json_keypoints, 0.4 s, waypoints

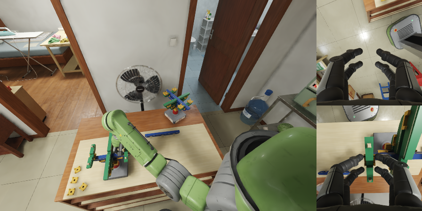R 466 -11 1040, 1 0 -100, 27 96 0, 26, tips 18 -21 146, 18 21 147, -18 21 147, -18 -21 147. L 328 499 1045, 0 0 -100, -55 -84 0, 31, tips 18 24 146, 18 -23 146, -18 -24 147, -18 24 146. Base. Head -25 45. Camera 107 -33 1686, 64 -30 -70, -42 -91 0
{"right": {"points": [465.6, -11.0, 1159.8, 460.1, -33.3, 1039.8, 472.6, 10.5, 1039.8], "thumb": [18.5, -20.8, 146.4], "index": [18.4, 20.7, 146.6], "middle": [-18.4, 20.7, 146.8], "ring": [-18.4, -20.8, 146.7]}, "left": {"points": [327.7, 499.1, 1164.9, 313.7, 477.8, 1044.9, 341.7, 520.6, 1044.9], "thumb": [18.1, 23.8, 146.5], "index": [18.4, -23.4, 146.4], "middle": [-18.4, -24.1, 146.6], "ring": [-18.4, 23.6, 146.5]}, "base": [0.0, 0.0, 0.000], "head": [-0.437, 0.779]}

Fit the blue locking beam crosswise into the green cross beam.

{"right": {"points": [466.4, -21.1, 1188.4, 460.8, -46.3, 1068.5, 473.5, 3.4, 1068.4], "thumb": [18.5, -23.5, 146.4], "index": [18.4, 24.0, 146.6], "middle": [-18.4, 24.1, 146.8], "ring": [-18.4, -24.1, 146.7]}, "left": {"points": [327.7, 499.1, 1164.9, 313.5, 477.6, 1044.8, 341.9, 521.0, 1044.9], "index": [18.4, -23.5, 146.3], "middle": [-18.4, -24.2, 146.5], "ring": [-18.4, 23.3, 146.4]}, "base": [0.0, 0.1, 0.000], "head": [-0.436, 0.779]}
